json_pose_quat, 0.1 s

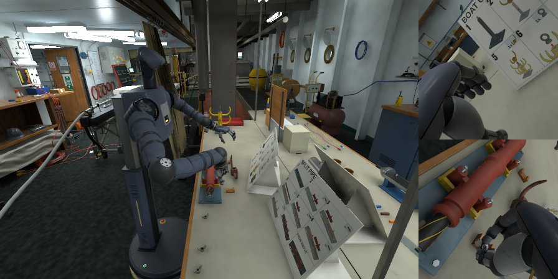R 432 -148 98, 21 -6 -98, -20 97 -10, 2, tips 16 35 125, 17 60 125, 7 45 63, -10 43 56, -22 42 51. L 471 310 153, 40 9 -91, -91 16 -38, 63, tips 15 -8 124, 20 -86 125, 4 -86 125, -12 -87 121, -27 -88 110. Base. Camera 469 -1066 708, -10 92 -37, 100 9 -3
{"right": {"position": [0.432, -0.148, 0.098], "rotation": [0.101, -0.105, 0.988, -0.041], "gripper": 0.002, "thumb": [0.016, 0.035, 0.125], "index": [0.017, 0.060, 0.125], "middle": [0.007, 0.045, 0.063], "ring": [-0.010, 0.043, 0.056], "little": [-0.022, 0.042, 0.051]}, "left": {"position": [0.471, 0.310, 0.153], "rotation": [0.184, -0.641, 0.739, -0.098], "gripper": 0.063, "thumb": [0.015, -0.008, 0.124], "index": [0.020, -0.086, 0.125], "middle": [0.004, -0.086, 0.125], "ring": [-0.012, -0.087, 0.121], "little": [-0.027, -0.088, 0.110]}, "base": [0.000, 0.000, 0.000]}

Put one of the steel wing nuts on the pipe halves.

{"right": {"position": [0.426, -0.105, 0.103], "rotation": [0.054, -0.170, 0.984, -0.027], "gripper": 0.000, "thumb": [0.018, 0.047, 0.121], "index": [0.018, 0.048, 0.121], "middle": [0.006, 0.045, 0.063], "ring": [-0.010, 0.042, 0.056]}, "left": {"position": [0.471, 0.309, 0.154], "gripper": 0.064, "thumb": [0.015, -0.007, 0.124], "middle": [0.004, -0.086, 0.126], "ring": [-0.012, -0.087, 0.122], "little": [-0.028, -0.091, 0.108]}, "base": [0.000, 0.000, 0.001]}
